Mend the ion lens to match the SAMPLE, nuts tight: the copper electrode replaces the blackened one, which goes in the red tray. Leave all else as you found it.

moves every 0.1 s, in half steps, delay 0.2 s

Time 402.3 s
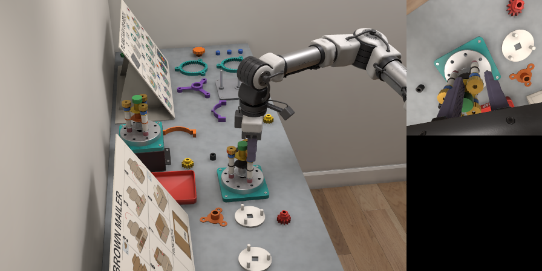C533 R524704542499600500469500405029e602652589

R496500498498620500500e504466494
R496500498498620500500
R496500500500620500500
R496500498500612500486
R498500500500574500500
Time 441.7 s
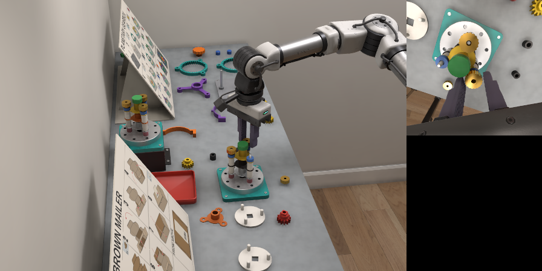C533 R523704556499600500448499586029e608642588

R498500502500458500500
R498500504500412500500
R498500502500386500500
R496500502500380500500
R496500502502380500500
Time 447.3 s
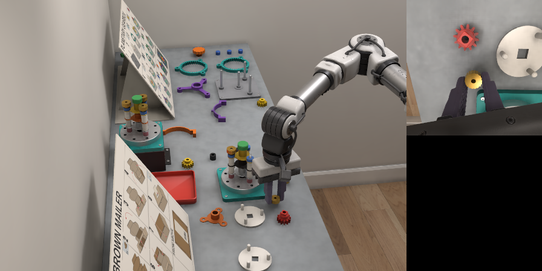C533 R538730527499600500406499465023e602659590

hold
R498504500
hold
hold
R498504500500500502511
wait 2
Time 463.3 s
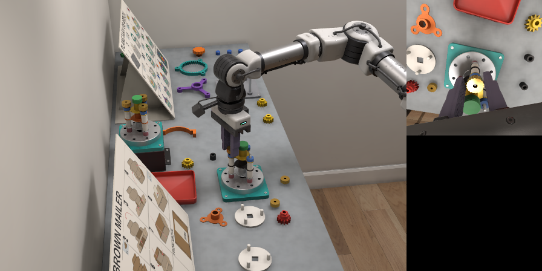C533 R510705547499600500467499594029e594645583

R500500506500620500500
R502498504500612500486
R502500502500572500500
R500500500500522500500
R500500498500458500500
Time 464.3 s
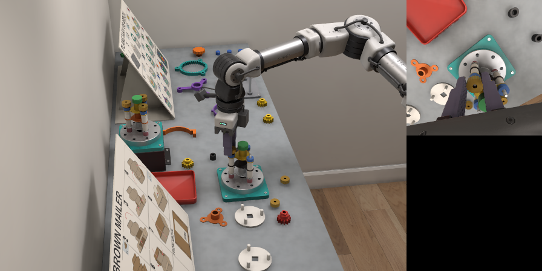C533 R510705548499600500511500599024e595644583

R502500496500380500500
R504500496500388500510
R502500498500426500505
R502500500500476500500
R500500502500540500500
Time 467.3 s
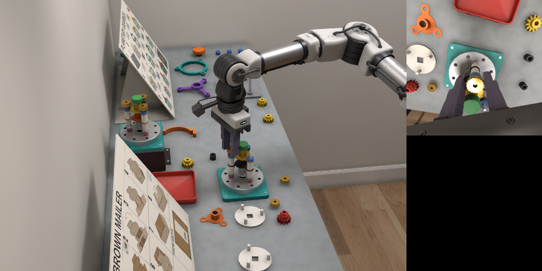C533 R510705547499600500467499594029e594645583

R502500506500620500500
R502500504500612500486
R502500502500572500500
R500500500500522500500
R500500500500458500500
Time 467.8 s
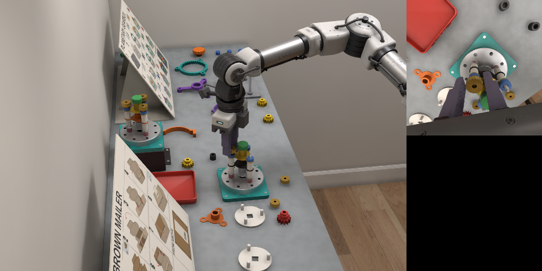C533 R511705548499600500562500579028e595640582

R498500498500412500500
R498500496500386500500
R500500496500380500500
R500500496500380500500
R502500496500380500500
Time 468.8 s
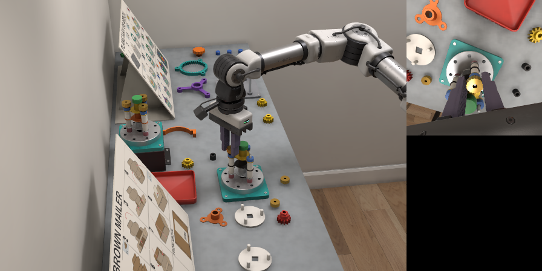C533 R511705547499600500422499563024e594649584

hold
hold
hold
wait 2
R500500500500546500500
R498500502500592500500
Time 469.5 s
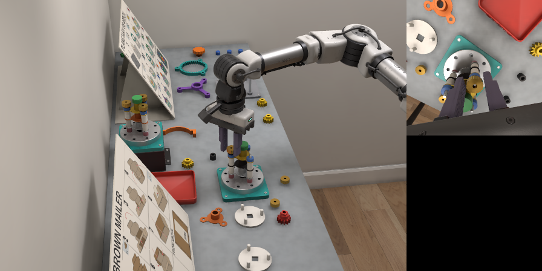C533 R511705547499600500419499558029e594649584

R498500504500618500500e500486496
R498500504500620500500
R498500504500620500500
R500498504500620500500
R502500504500620500500
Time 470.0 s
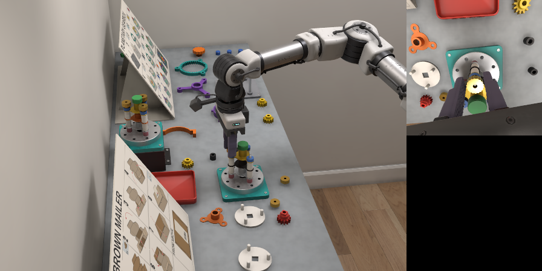C533 R510705548499600500498500600029e594645583

R502500504500612500486
R502500504500572500500
R500500502500522500500
R498500498500458500500
R498500496500412500500
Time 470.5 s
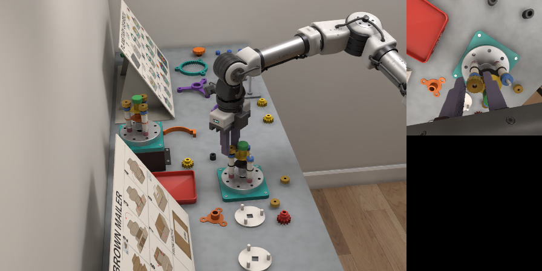C533 R511704548499600500565500576029e595640582

R498500496500386500500
R500500494500382500500
R500500494500380500500
R502500494500380500500
R502500496500380500500
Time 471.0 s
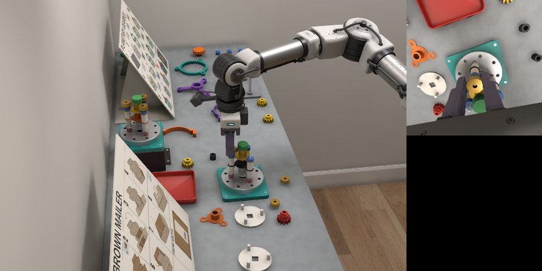C533 R510704547499600500480500598024e594646583

R502500496500388500510
R502500498500426500506
R500500498500476500500
R500500500500540500500
R498500502500590500500
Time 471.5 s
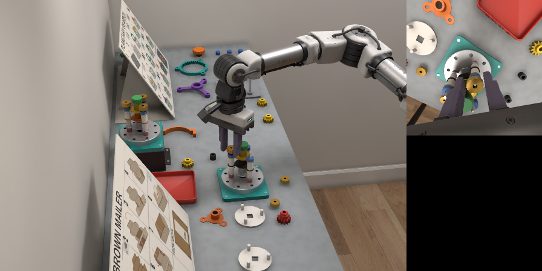C533 R511704547499600500420499559034e594649584

R498500504500616500500
R498500506500620500500
R498500506500620500500
R500500504500620500500e504484498
R502500504500620500500
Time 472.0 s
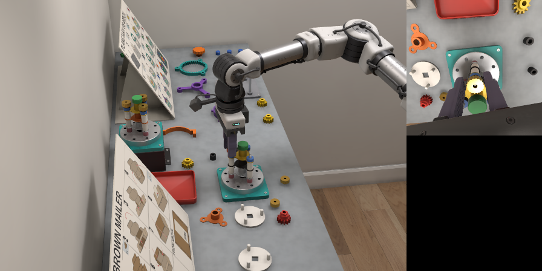C533 R510704548499600500498500600030e594644583

R502500504500612500485
R502500504500572500500
R500500502500522500500
R498500498500458500500
R498500496500412500500
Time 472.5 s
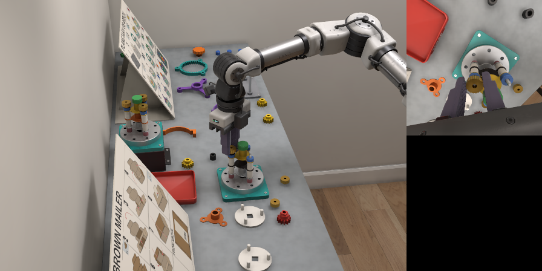C533 R511704548499600500565501576024e595641582

R498500496500386500500
R500500496500380500500
R500500494500380500500
R500500494500380500500
R502500496500380500500
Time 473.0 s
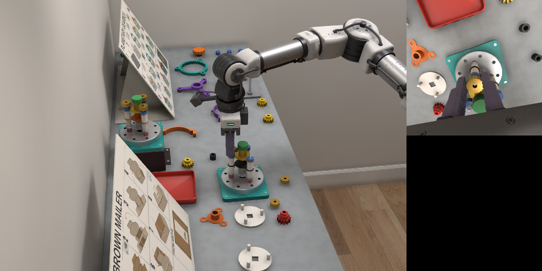C533 R510704547499600500480500598023e594646583

R502500496500388500510
R502500498500428500506
R500500498500476500500
R498500500500540500500
R498500502500588500500
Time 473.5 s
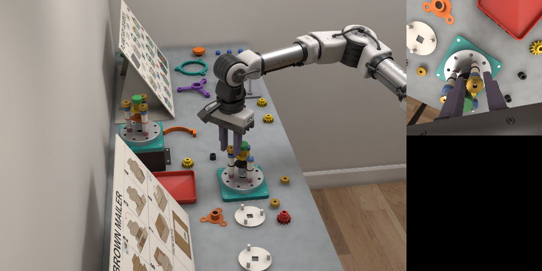C533 R511704547499600500420499560029e594649584

R498500504500616500500
R498500504500620500500
R500500506500620500500
R500498504500620502500
R502500506500620500500
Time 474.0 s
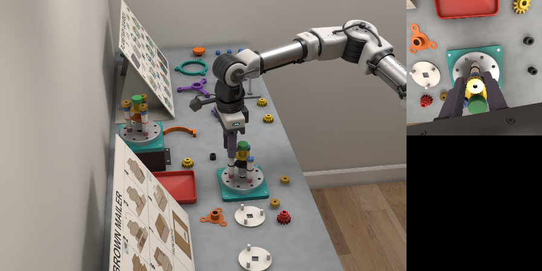C533 R510704547499600500498500600029e594645583

R502500504500612500485
R502500502500574500500e502492498
R500500500500522500500
R498500498500458500500
R498500498500410500500
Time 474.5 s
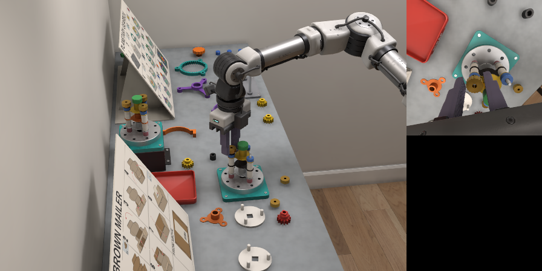C533 R511704548499600500565501576024e595641582

R498500496500386500500
R498500496500380500500
R500500494500380500500
R500500494500380500500
R502500494500382500500
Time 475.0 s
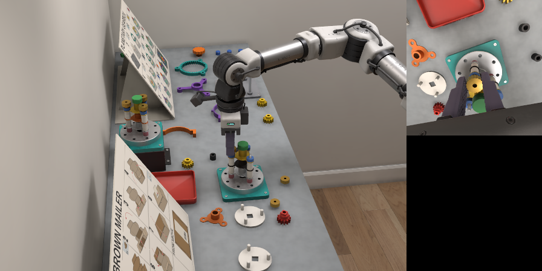C533 R511704547499600500480500598023e594646584

R502500496500388500510
R502500496500426500506
R500500498500476500500
R498500500500540500500
R498500502500590500500
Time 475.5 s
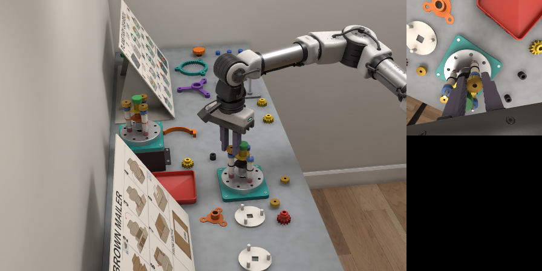C533 R511704547499600500420499560027e594650584

R498500504500614500500
R498500504500620500500
R498500504500620500500
R500500504500620500500
R502500504500620500500
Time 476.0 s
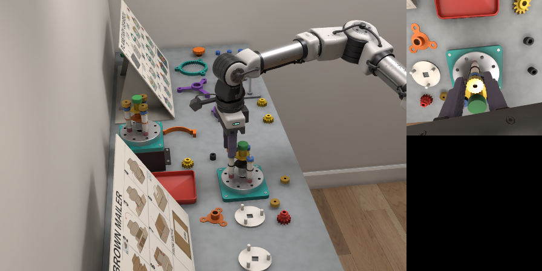C533 R510704547499600500498500600029e594645583

R502500506502612500485
R502500502500574500500
R500500500500522500500
R498500498500458500500
R498500496500410500500
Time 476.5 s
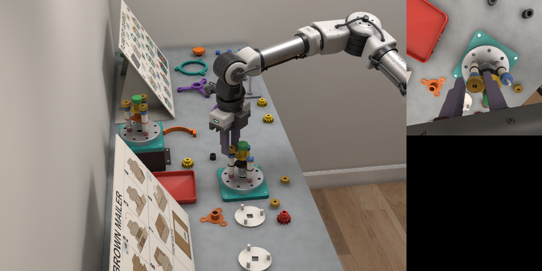C533 R511704548499600500565500576024e595640582

R498500496500386500500
R498500496500382500500
R500500496500380500500
R500500494500380500500
R502500494500380500500
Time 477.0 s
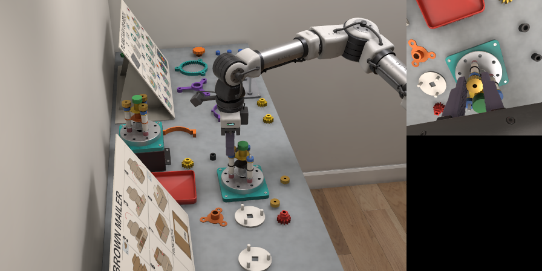C533 R510704547499600500480500598024e594646583

R502500496500388500510
R502500496500426500506
R500500498500468500500
R500500500
hold
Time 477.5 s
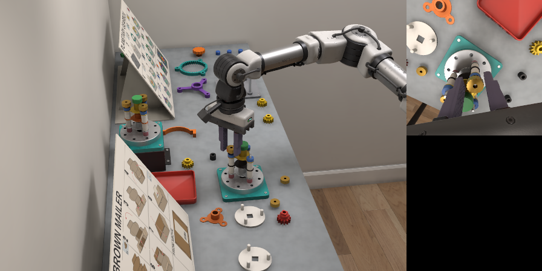C533 R511704546499600500419499558031e594649584

hold
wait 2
R498500502500548500500
R498500502500594500500
R498500504500618500500e502488498
R498500504500620500500
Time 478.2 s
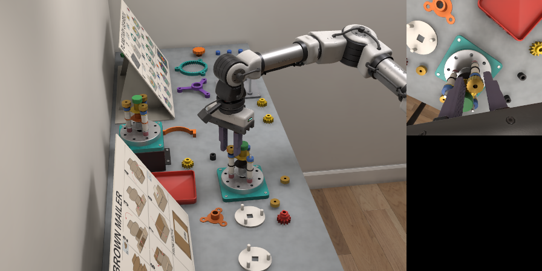C533 R511704547499600500432499573030e594648584

R498500506500620500500
R500500504500620500500
R502500504500620502500
R502500504500612500485
R500498502500574500500
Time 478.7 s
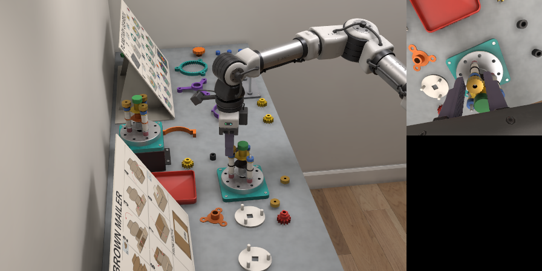C533 R510704548499600500529500596030e595643583

R500500500500522500500
R500500498500458500500
R498500498500412500500
R498500496500386500500
R500500496500380500500
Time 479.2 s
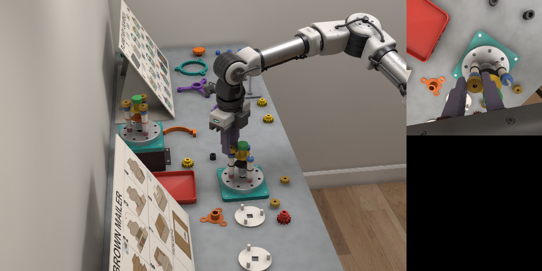C533 R510704548499600500550500587024e595643583

R500500496500380500500
R502500496500382500500
R502500496500382500500
R502500496500388500510
R502500498502426500505
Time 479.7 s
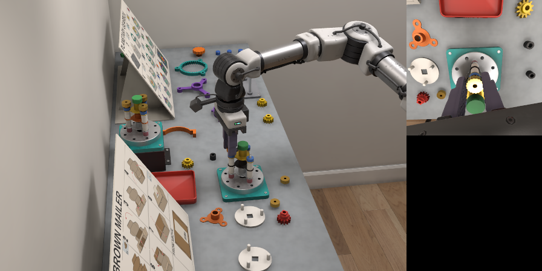C533 R510704547499600500452499587024e594648584

R500500498500476500500
R500500500500540500500
R498500502500588500500
R498500506500614500500
R498500504500620500500
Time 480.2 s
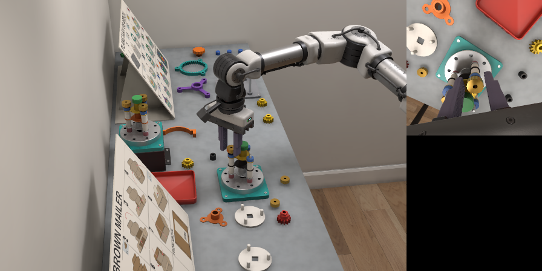C533 R511704547499600500432499574029e594648584

R500500506500620500500
R500500504500620500500
R500500504500620500500e504482496
R500500504500612500486
R502500502500574500500
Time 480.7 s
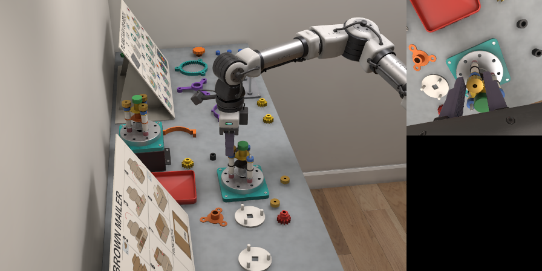C533 R511704548499600500529500596029e595643583

R502500502500522500500
R500500498500458500500
R498500496500410500500
R498500496500386500500
R500500496500382500500
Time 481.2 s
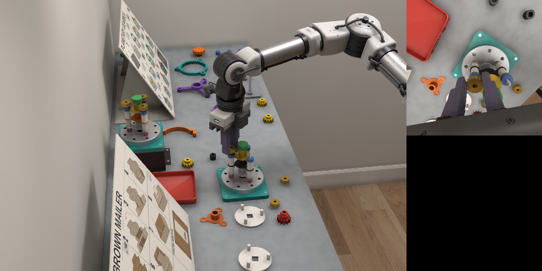C533 R511704548499600500550500587024e595643583

R500500496500382500500
R500500496500380500500
R502500496500380500500
R502500496500388500510
R502500496500426500505
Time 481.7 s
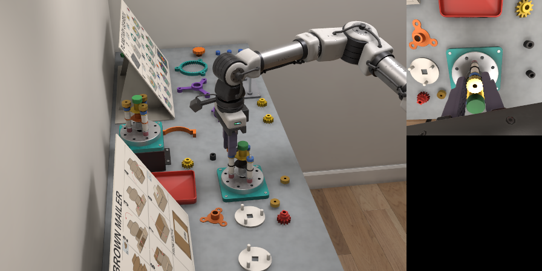C533 R511704547499600500451499587024e594648584

R500500498500476500500
R498500500500540500500
R498500504500590500500
R498500504500614500500
R498500504500620500500
